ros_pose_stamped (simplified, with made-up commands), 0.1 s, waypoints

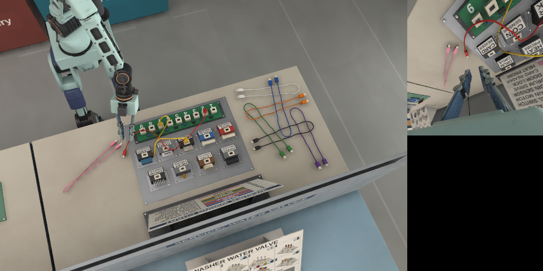R 518 89 146, 47 -23 -85, 43 90 0, 24. Base. Camera 1128 153 1550, -33 15 -93, 34 94 3
pose: {position: {x: 0.5184, y: 0.0891, z: 0.1460}, orientation: {x: 0.211, y: 0.939, z: -0.060, w: 0.264}}
gripper: {position: 0.0240}
base: {forward: 0.0000, left: 0.0000, turn_left: 0.000}

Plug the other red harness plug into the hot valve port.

pose: {position: {x: 0.5304, y: 0.0634, z: 0.0760}, orientation: {x: 0.187, y: 0.947, z: -0.058, w: 0.257}}
gripper: {position: 0.0235}
base: {forward: -0.0001, left: 0.0005, turn_left: 0.000}
